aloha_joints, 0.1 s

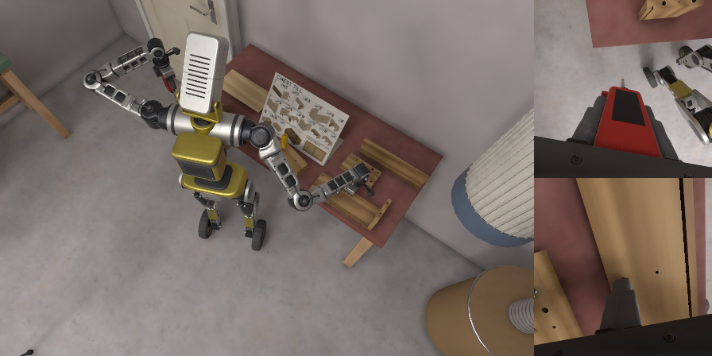R joints -47 36 62 88 56 -90 -112, 72 -634 48, 0 -1 -100, -90 43 0, 0. L joints 97 76 -77 131 105 -104 14, 308 287 310, 0 -1 -100, -68 -73 1, 42. Torso joints 475. Base. Camera -656 -424 1580, 42 11 -90, 23 -97 -2
[1.692, 1.326, -1.336, 2.279, 1.832, -1.816, 0.240, 0.38, -0.814, 0.632, 1.088, 1.535, 0.982, -1.570, -1.956, 0.00, 0.475, 0.000, 0.000, 0.000]

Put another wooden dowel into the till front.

[1.699, 1.315, -1.332, 2.277, 1.841, -1.825, 0.250, 0.29, -0.809, 0.629, 1.076, 1.521, 0.980, -1.557, -1.961, 0.00, 0.474, 0.000, 0.000, 0.000]
